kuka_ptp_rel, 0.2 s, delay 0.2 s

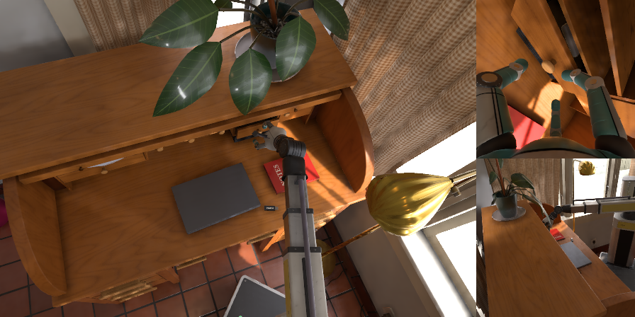R joints 65 93 93 19 -47 33, 445 -690 134, 51 -51 -70, -37 -86 36, 73, tips 0 -56 147, 16 11 148, -50 29 147. Torso joints 597. Camera 327 -16 1254, 13 -41 -90, -90 -43 6

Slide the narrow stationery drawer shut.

PTP_REL {A1 -0.17, A2 2.3, A3 2.3, A4 -0.17, A5 0.03, A6 0.23}
GRIP(71.7)
SET_index({index_x 5.0, index_y -0.4, index_z -0.6})
